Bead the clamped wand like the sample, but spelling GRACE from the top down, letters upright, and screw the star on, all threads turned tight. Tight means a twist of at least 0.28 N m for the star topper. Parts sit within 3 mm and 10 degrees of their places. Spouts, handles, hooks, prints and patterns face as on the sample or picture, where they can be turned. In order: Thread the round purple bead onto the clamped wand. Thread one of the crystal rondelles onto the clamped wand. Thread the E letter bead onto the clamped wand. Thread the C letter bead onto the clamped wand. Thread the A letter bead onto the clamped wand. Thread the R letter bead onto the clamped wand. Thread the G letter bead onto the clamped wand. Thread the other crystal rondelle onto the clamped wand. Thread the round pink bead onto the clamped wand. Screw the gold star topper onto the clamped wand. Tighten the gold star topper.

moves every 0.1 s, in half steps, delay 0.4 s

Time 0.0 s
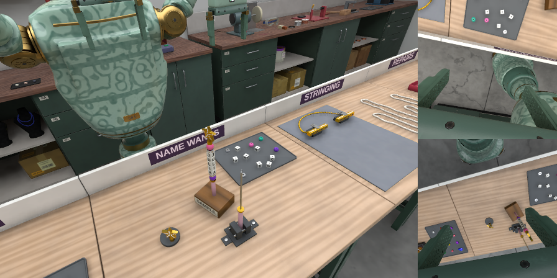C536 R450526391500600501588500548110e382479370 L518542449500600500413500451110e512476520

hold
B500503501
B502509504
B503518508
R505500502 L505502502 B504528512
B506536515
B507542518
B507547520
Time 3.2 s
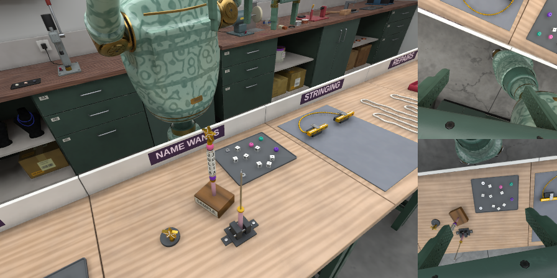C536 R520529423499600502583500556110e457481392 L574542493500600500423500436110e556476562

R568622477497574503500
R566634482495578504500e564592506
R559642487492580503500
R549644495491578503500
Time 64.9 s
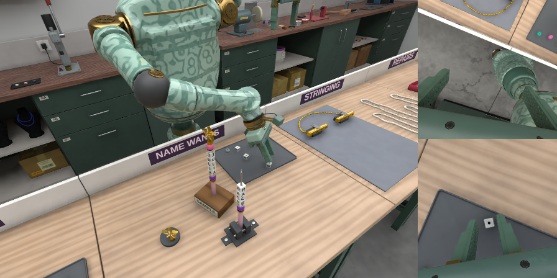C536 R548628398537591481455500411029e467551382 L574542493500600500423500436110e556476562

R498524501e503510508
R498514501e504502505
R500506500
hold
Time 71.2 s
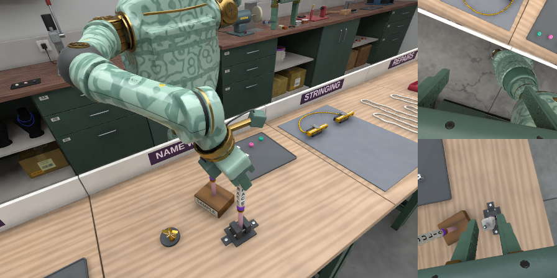C536 R516590337535591522550502413029e439530367 L574542493500600500423500436110e556476562

R563502556500492500500
R567508571500488500494
R559512585500484500500
R545516592500484500500
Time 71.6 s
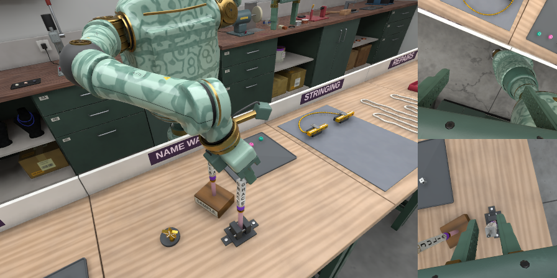C536 R521587341536591523552501415029e442529367 L574542493500600500423500436110e556476562

R526520599500482500500
R510522603499480498500
R499522603499480498500
R496522604500478500500
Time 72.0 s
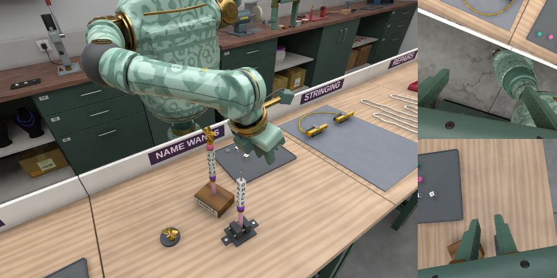C536 R534590359532591526561501421023e450530370 L574542493500600500423500436110e556476562

R491528603502476499500
R485534599502476499500e507510502
R476544592501474502500
R467550585501472502500
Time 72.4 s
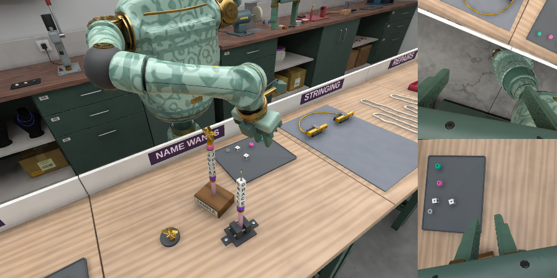C536 R535595382528591531573500431023e449532370 L574542493500600501423500436110e556476562

R457560575502472499500
R450566567502470499500
R446568561500470500500
R446566556500470500500
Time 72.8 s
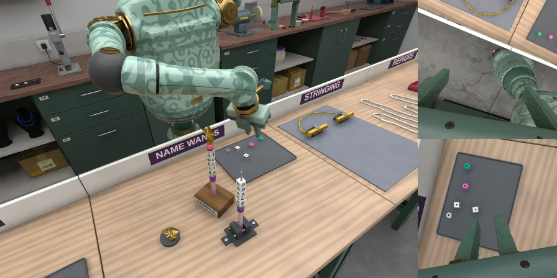C536 R529606405521591537586501450023e451536370 L574542493500600500423500436110e556476562

R452560550500474500500
R462550542500478500500
R474534529500484500500
R483520517500490500500
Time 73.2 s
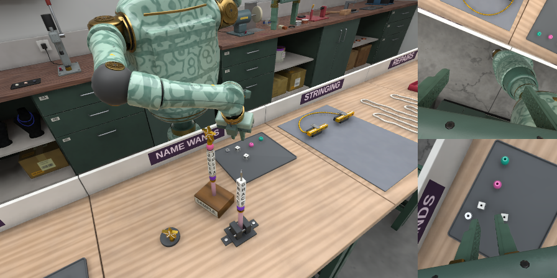C536 R519619416513590540595501468023e449544371 L574542493500600500423500436110e556476562

R490508508
hold
R500500500
hold
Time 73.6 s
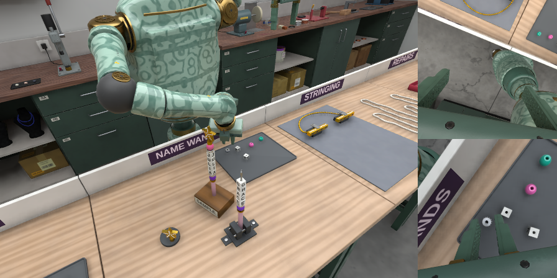C536 R513627423508590542598500480023e450548372 L574542493500600500423500436110e556476562

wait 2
R500508500
R500520500501500502500
R500530500
R500532500
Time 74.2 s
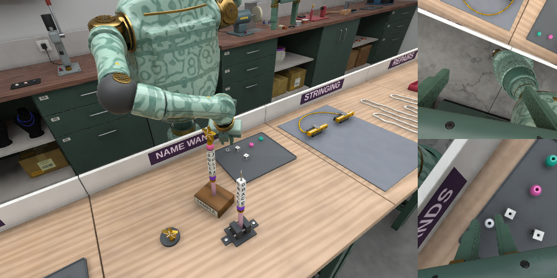C536 R512628423508590542598501480023e449548372 L574542493500600500423500436110e556476562

R500524500
R500512500
R500506500
hold
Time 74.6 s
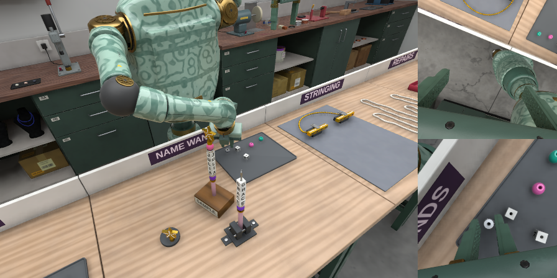C536 R512634424507590542598502480023e451552373 L574542493500600500423500436110e556476562

hold
R498500501500500500490
hold
hold
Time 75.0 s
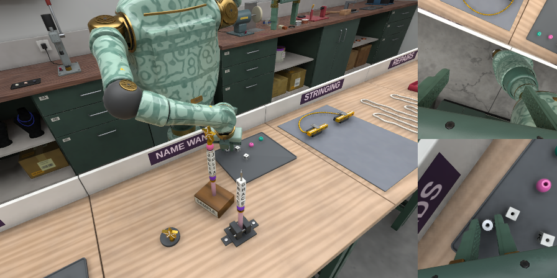C536 R512636423507590542598502480023e451553374 L574542493500600500423500436110e556476562

hold
R500500500500500500496
R500498500
R500490500
R500478500
R500458496
R503440490500502500500
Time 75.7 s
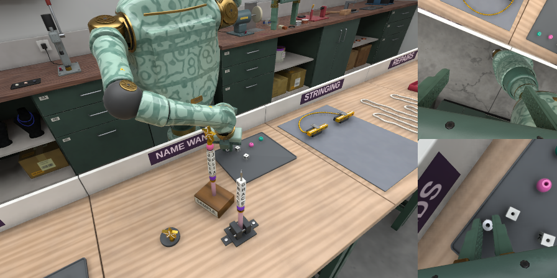C536 R512636423507590542598502480016e451553374 L574542493500600500423500436110e556476562

R509428473500506500500
R515422454500510500500
R519422442500514500500
R521426437500514500500
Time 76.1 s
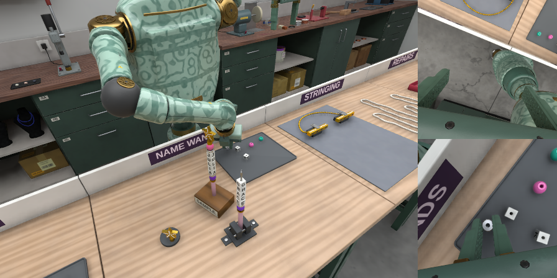C536 R513629423508590542598501480016e449548372 L574542493500600500423500436110e556476562

R523426434500514500500
R524426433500514500500
R524426432500514500500
R522426432500516500500
